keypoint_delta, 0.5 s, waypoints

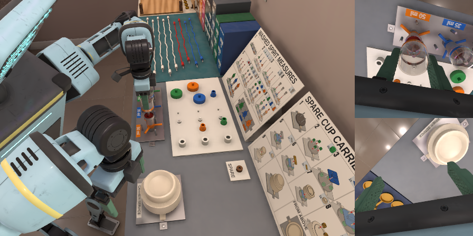R -138 517 279, 0 100 0, 41 0 91, 110. L -140 593 673, -1 100 0, -9 0 100, 47. Base. Camera 755, -3 71 70, 100 4 0

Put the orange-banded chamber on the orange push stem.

R500500500 L500532500501499494500499506
